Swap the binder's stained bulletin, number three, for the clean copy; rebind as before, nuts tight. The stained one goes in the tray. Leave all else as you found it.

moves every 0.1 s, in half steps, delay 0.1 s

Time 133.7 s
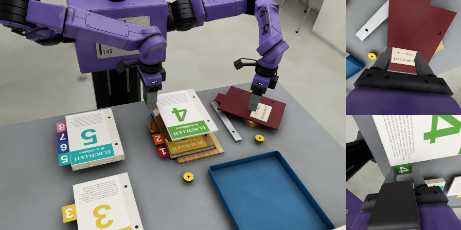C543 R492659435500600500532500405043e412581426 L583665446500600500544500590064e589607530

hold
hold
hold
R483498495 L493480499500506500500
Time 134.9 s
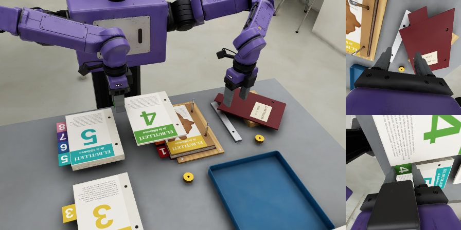C543 R465658427500600500532500405043e385584426 L561659440501600500587499549061e587600521

R355504463e352558547 L361496463500608503500
R356504462e357570556 L359496462500608503500
R359504462 L359496462499608501500
R369508466 L361496460499608501500
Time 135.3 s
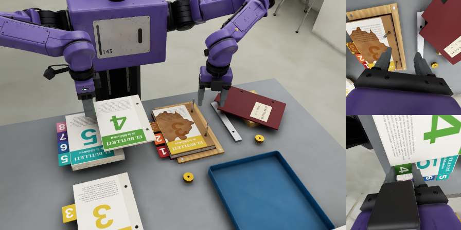C543 R442659422500600500532500405043e362592432 L539658434500600500600500493061e583595507

R385514470 L361494460499608501497e450492396
R412530479 L361494460499608501500e446500395
R442546486 L362496462500606503500e440508395
R469550492 L365502462500604503500e434514398
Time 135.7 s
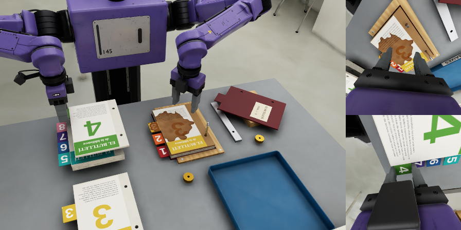C543 R425662417500600500532500405043e346605442 L518657429501600500580499440058e576592492

R484542496 L373512464500598503500e433522405
R496526499 L398534471499580501500e448534422
R497514500499500499515 L427556480499556501500
L459562488499532501500
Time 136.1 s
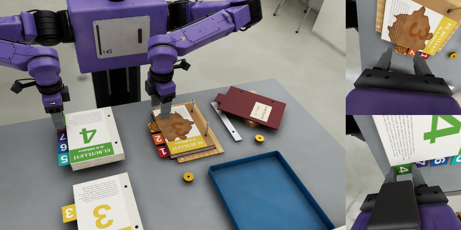C543 R422668417500600500532500405048e343610444 L499660424501600501541500409058e565595477

R501502501 L481556493
L494536497
hold
hold
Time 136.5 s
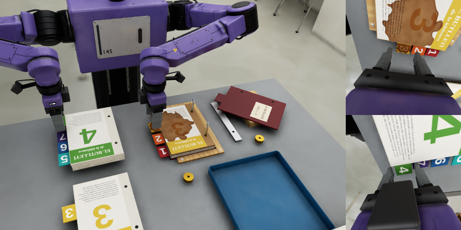C543 R422668417500600500532499405058e343610444 L496668423500600500532500405058e562600472

hold
hold
L500500500
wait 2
R500480497 L500512500
R503462491 L501526499
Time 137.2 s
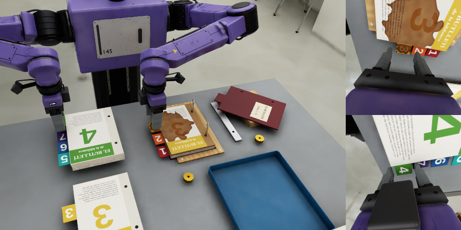C543 R422668417500600500532499405058e343610444 L496668423500600500532500405058e563600472

R511454472 L503536500
R519462446 L503538500e506526494
R529474415 L501534499
R539486390 L501528499
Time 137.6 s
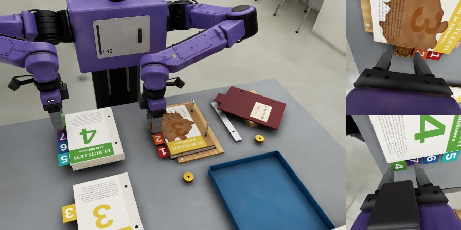C543 R424662412500600499532499405058e345607443 L496673423500600500532500405058e563602471

R543492375e572464439
R546496366 L500508500500500500460
R548496363 L500502500500500500460
R547498362 L500500500500500500460
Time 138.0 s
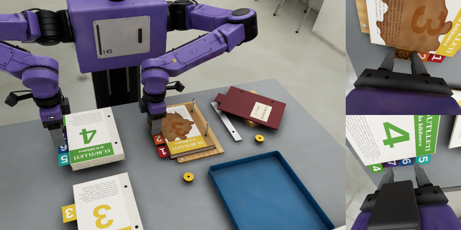C543 R430661393500600500532500405058e355600434 L496676422500600500532500405043e563605470

R548498360 L500500500500500500490
R547498362e602500443 L500500500500500500490
R548496360e608510446 L500500500500500500490
R548498363e616520448 L500498500
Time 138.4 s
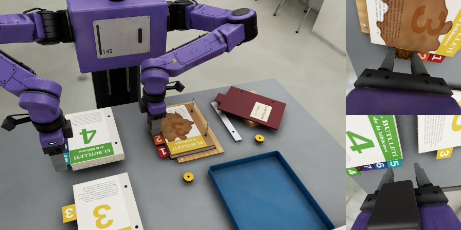C543 R437660372500600501532501405058e370597425 L496676422500600500532500405043e563605470

R546498369e624524452 L500484500
R543500378e624532461 L501466501
R536510396 L501446501
R528522419 L499434501
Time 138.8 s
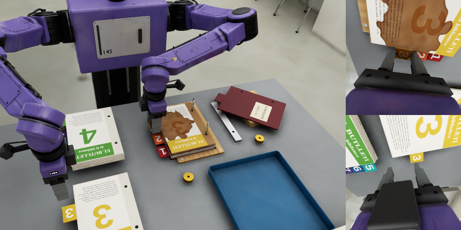C543 R444660351500600501532501405058e388601417 L496673422500600500532500405043e563604471

R517534447 L499428501
R509538470 L500428500e495466511
R503530486 L500438500
L500452500
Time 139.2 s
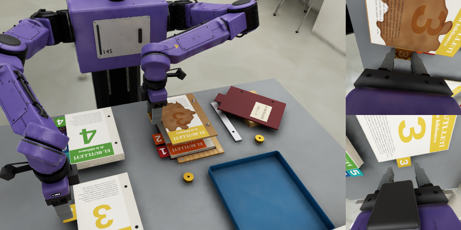C543 R446665343500600500532500405058e401606414 L496663422500600500533500405043e563598472

L500468500
hold
hold
hold
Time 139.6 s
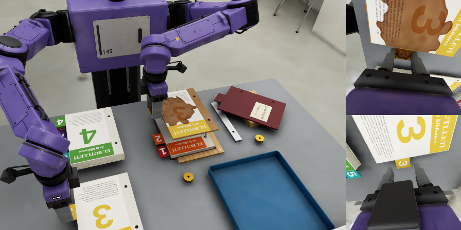C543 R446666342500600500532500405058e401608414 L496658422499600500532500405043e562596474

hold
L508482497499506499500
L522470491499512499500
L552472478499530499500
L581486464500546497500e534532516
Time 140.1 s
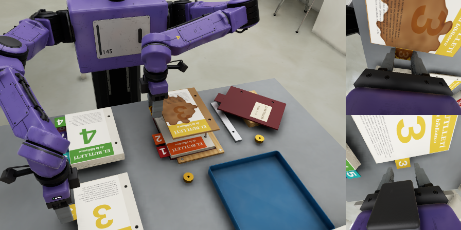C543 R446666342500600500532500405058e401608414 L497656422500600500530500405043e563595474

L608500454501562499500
L623510447501570499500
L632512444500576500500
L635514444499578499500
